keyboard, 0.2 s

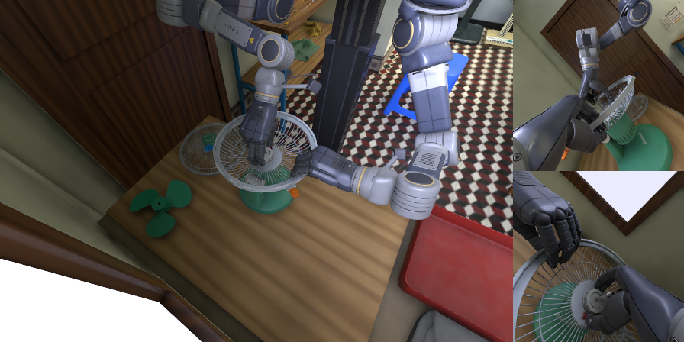R -17 490 403, 0 100 1, -45 1 -89, 50, tips 15 15 124, 24 79 125, 7 80 126, -10 42 59, -22 42 53. L 78 486 338, -54 78 31, 63 62 -47, 0, tips 15 -37 124, 21 -49 124, 4 -51 124, -13 -52 123, -28 -64 109. Base. Camera 686, -6 82 57, 100 8 0

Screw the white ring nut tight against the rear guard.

R> q19 ring 0 0 2 little 1 -1 4
